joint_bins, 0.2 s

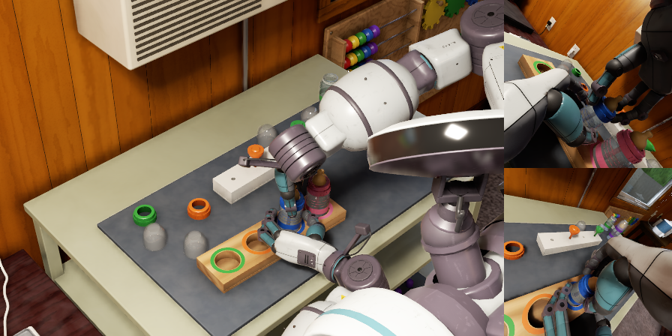R joints 130 46 -113 126 58 -99 134, 637 -197 122, 1 0 -100, 62 -78 0, 47, tips 9 23 152, 33 87 154, 6 94 155. L joints 55 10 -73 112 -50 -85 153, 625 -193 74, 79 -57 -22, -59 -81 0, 52, tips 19 -21 153, 30 -93 155, 6 -95 156. Torso joints 387. Base. Camera -217 691 1269, 56 -51 -66, -67 -74 1

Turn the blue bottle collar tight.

129 129 129 129 129 127 127 141 135 123 129 127 139 128 128 136 127 127 129 128 131 127 127 127 144 130 134 128 127 123 128 128 124 127 128 128 128 128
